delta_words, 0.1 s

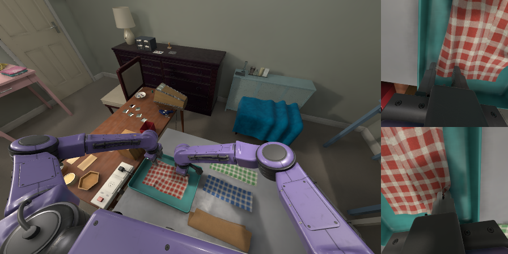R -33 705 280, 0 100 0, 35 0 94, 3. L -195 690 349, 0 100 0, -35 0 -94, 34. Base. Camera 730, 0 75 66, 100 0 0

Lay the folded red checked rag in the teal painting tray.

R right 0 open 1 L right 1 down 5 away 1 B500500500
